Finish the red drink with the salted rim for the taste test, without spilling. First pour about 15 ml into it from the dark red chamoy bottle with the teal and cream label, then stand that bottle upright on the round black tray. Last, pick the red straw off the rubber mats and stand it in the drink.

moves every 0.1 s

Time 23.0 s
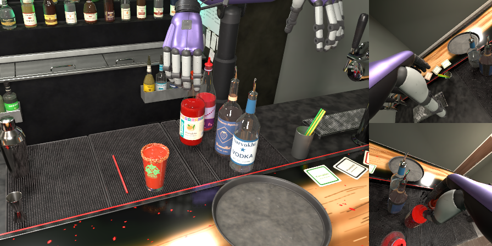C532 R515641548508600500491501400023t527553718i538605720m507600720r478595713l452600691e401519622 L617605587500600500461500592168t526518716i537318718m507317719r478316713l451319680e714542671

R486501497499499501500
R490502499
R494501501
R497500502500500500500
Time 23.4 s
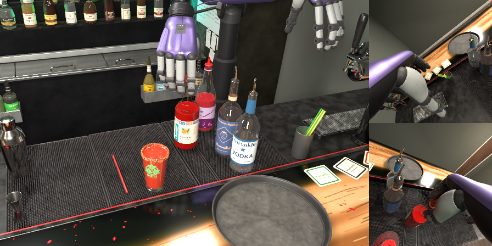C532 R510644546508600499493500400023t527553718i538605720m507600720r478595713l452600691e397522624 L617605587500600500461500592168t526518716i537318718m507317719r478316713l451319680e714542671

R499500502
R499500502
R498500503
hold
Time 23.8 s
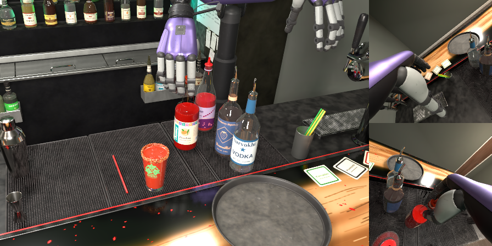C532 R510645546508600499493500400023t527553718i538605720m507600720r478595713l452600691e397523624 L618605587500600500461500592168t526518716i537318718m507317719r478316713l451319680e714542671

hold
hold
R499503502t501515497i499490497m500495498
Rt500501500i500499500m500499500
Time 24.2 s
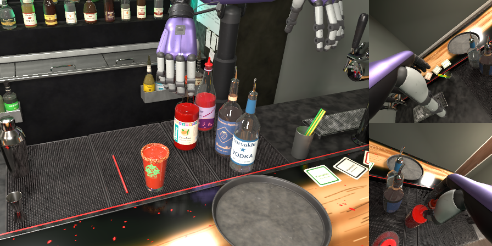C532 R510645546508600499493500400024t527552718i538605720m507600720r478595713l452600691e397523623 L617605587500600500461500592168t526518716i537318718m507317719r478316713l451319680e714542671

Rt500499500i500502500m500502500r500502500l500502500
Rt500498499i500503500m500503500r500503500l500503500
Rt500498499i500504500m500505500r500505500l500505500
R498501501t500495499i500508499m500506499r500511500l500511500
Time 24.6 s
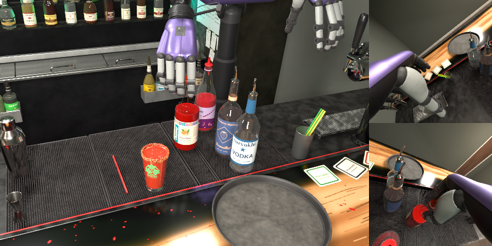C532 R510646546508600500493500400031t526549718i538608720m507603720r478599713l452603691e398523623 L617605587500600500461500592168t526518716i537318718m507317719r478316713l451319680e714542671

Rt500486500i499512499m500518499r500524500l500517500
Rt500479500i499513499m500525500r500528500l500524501
Rt500478500i499517500m500517500r500520500l500523501
Rt500478500i500520501m500518500r500521500l500527500
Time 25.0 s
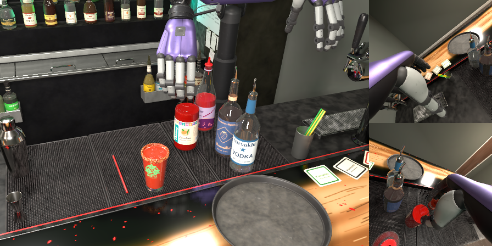C532 R510646546508600500493500400067t526531718i537622719m507626719r478626713l452627692e397523623 L618605587500600500461500592168t526518716i537318718m507317719r478316713l451319680e714542671

Rt501482500i500524501m500527500r500519501l500528498
Rt501480500i500528500m500524501r500522501l500526495
Rt500475500i500531499m500528500r500523500l500522493
Rt500477499i500524500m500525500r500529499l499520492
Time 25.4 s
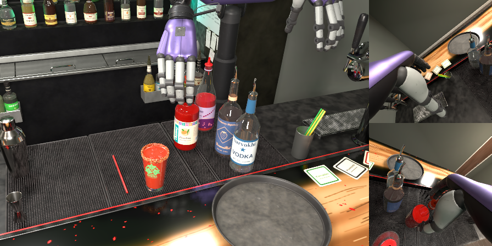C532 R510646546508600499493500400126t527504718i537657720m507655720r478653714l452663688e397523623 L618605587500600500461500592168t526518716i537318718m507317719r478316713l451319680e714542671

Rt500484498i500520498m500524499r500520499l499514493
Rt500492499r500514499
Rr500508499
hold
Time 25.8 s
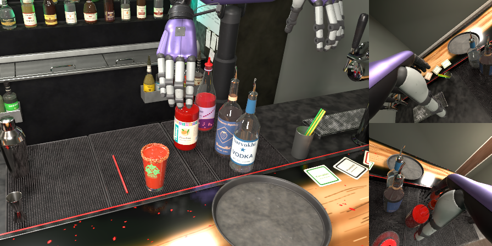C532 R510646546508600500493500400168t526482716i537682718m507682719r478680713l452677682e397523623 L618605587500600500461500592168t526518716i537318718m507317719r478316713l451319680e714542671

hold
Rr500501500
hold
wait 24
R497499502499501496500t500510501i500491501m500494500r500493500l500494503
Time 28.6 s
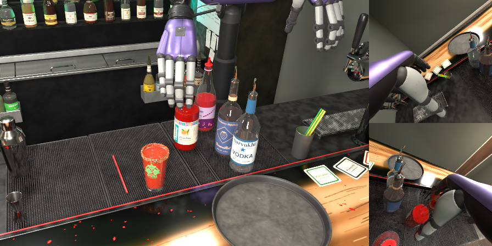C532 R510646546508600500493500400168t526482716i537682718m507683719r478684712l452677682e397523623 L618605587500600500461500592168t526518716i537318718m507317719r478316713l451319680e714542671

R496500502498502491500t500516501i500484501m500488500r500487500l500489505
R493503503497503486500t500515501i500487500m500488500r500487500l500489505
R492506504496503483500t500512500i500489500m500488500r500487500l500489504
R491509504495503482500t499513500i500488500m500488500r500487500l499493502
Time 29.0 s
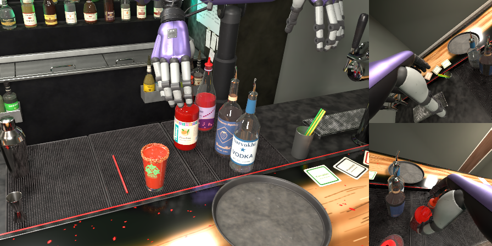C532 R510647546526597496490498401140t527500718i537664719m507668719r478668712l453658690e384539633 L617605587500600500461500592168t526518716i537318718m507317719r478316713l451319680e714542671

R492510503496504482500t500512500i500488500m500488500r500487500
R493512504496504482500t500505500i500495500m500488500r500489500
R493513504496505482500t500503500i500496500m500495500r500494500
R492514505496505481500t500502500m500495500
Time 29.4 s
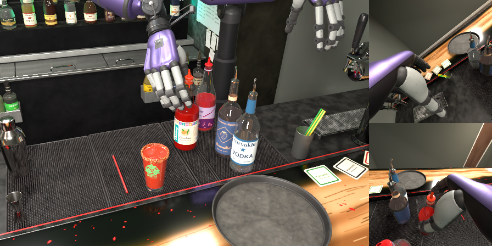C532 R510652546549586489484497401116t526511718i537653719m507654719r478653712l453649693e371568650 L618605587500600500461500592168t526518716i537318718m507317719r478316713l451319680e714542671

R492515505496505481500t500504500i500497500m500499500
R493518506495504481500t500501500i500499500m500498500e498505507
R494519507496504481500l499503499e500501502
R496523508497504482500
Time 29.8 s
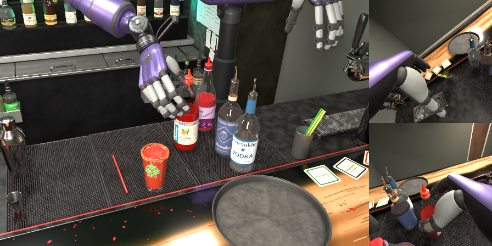C532 R510658546570569482479496402112t526513718i537651719m507652719r478653712l453648693e366583664 L617605587500600500461500592168t526518716i537318718m507317719r478316713l451319680e714541671

R496524507497504483500l499503499e504528503
R497524508498503485500l499503499e508543508
R498523506498503487500l499504499e511554513
R500520504498504488500l499506498
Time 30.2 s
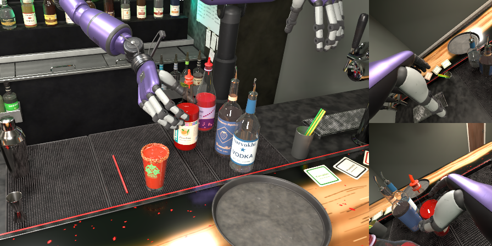C532 R510668546583551477475498403112t526513718i537651719m507651719r478653712l454645694e367601675 L617605587500600500461500592168t526518716i537318718m507317719r478316713l451319680e714542671

R500522504498504489500
R500525504498504490500l499505499
R500527503498504491500
R500526503499503494500l499504499
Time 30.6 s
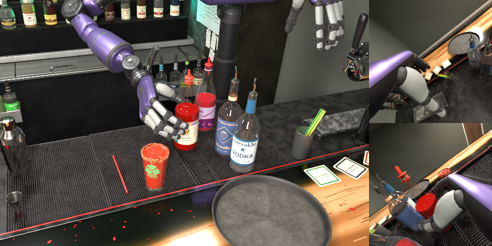C532 R510678547589537473472499404112t526513718i537651719m507651719r478653712l453649693e376627691 L617605587500600500461500592168t526518716i537318718m507317719r478316713l451319680e714542671

R500521503500503497500l498507498
R500510502
R500502502
Rl499504499
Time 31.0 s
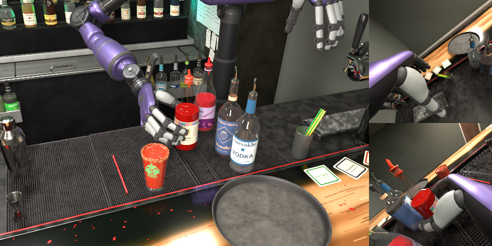C532 R510683547590534471470500405112t526513718i537651719m507651719r478653712l452654692e381636696 L618605587500600500461500592168t526518716i537318718m507317719r478316713l451319680e714542671

hold
Rt500505500i500495500m500495500r500495500l500497500
hold
Rt500505500i500495500m500495500r500495500l500496500
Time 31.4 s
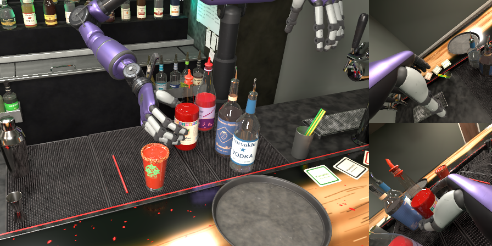C532 R510683547589535471469500405104t527517718i537647719m507647719r478649712l452652692e381635696 L618605587500600500461500592168t526518716i537318718m507317719r478316713l451319680e714542671

Rt500504500i500495500m500495500r500495500l500497499
Rt500504500i500495500m500495500r500495500l500497500
Rt500504500i500495500m500495500r500495500l500496500
Rt500504500i500495500m500495500r500495500l500495500
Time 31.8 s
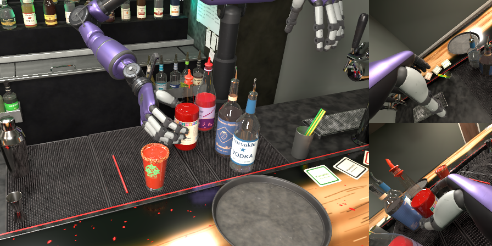C532 R510683547589535471469500405095t527521718i537641719m507642719r478643712l452649691e381635696 L617605587500600500461500592168t526518716i537318718m507317719r478316713l451319680e714542671

Rt500504500i500495500m500495500r500495500
Rt500504500i500495500m500495500r500495500l500496500
Rt500499500i500495500m500500499r500495500l500496500
Ri500495500r500495500l500496500
